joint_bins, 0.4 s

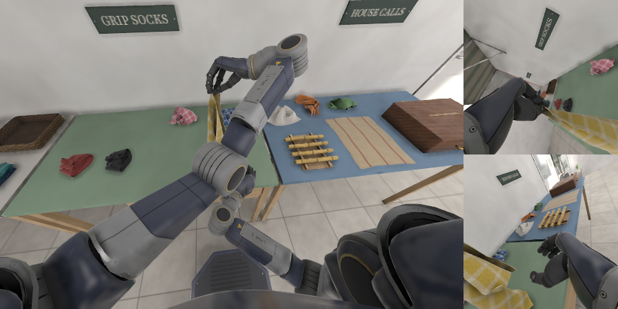R joints -4 -2 -50 101 -72 -89 155, 441 -80 957, 91 12 -41, 13 -99 -1, 44, tips 15 17 125, 21 76 125, 4 77 126, -12 77 121, -28 79 109. L joints -46 86 4 27 -79 -113 45, 572 -13 1229, -1 62 -78, -72 -55 -42, 0, tips 12 -46 123, 21 -50 126, 4 -52 126, -13 -47 122, -28 -49 109. Torso joints 639. Base. Camera 108 -10 1493, 61 -7 -79, -12 -99 0

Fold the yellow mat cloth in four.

128 128 128 128 128 128 128 119 128 128 128 128 128 128 128 128 128 128 128 128 128 128 128 128 128 128 128 128 128 128 0 128 128 128 128 128 128 128 128 128 128 128 128 128 128 128 128 128 128 128
